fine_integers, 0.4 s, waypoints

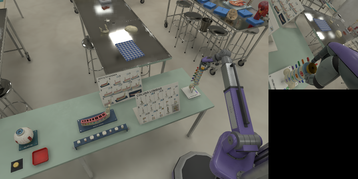R 509 -501 361, -1 -1 -100, 100 -3 -1, 15, tips 15 24 122, 15 72 123, 6 36 86, -9 31 79, -18 32 70. Base. Camera 402 798 1390, 34 -55 -76, -83 -56 3
50859,-50137,36057,22522,21874,-182,1514,1533,2383,12245,1529,7200,12319,649,3596,8648,-875,3144,7850,-1805,3194,7013,0,0,0

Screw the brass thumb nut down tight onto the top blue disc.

50874,-50272,36085,24658,19512,-27,0,1532,3211,12095,1579,6110,12207,648,3613,8678,-882,3132,7749,-1799,3225,7048,-9,-7,-1
